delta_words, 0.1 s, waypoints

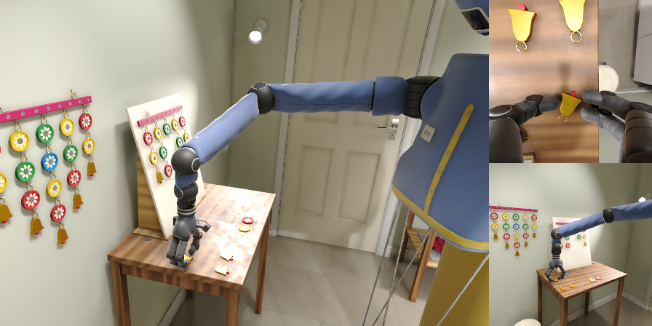R -160 708 925, 1 100 -1, -38 0 -93, 35, tips 0 -29 158, 15 28 160, -15 28 160. Base. Camera 720, 2 35 94, 100 -6 0

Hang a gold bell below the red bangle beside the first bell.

R down 5 ccw 1 open 1t500500500i500501500m500500500 B500501500
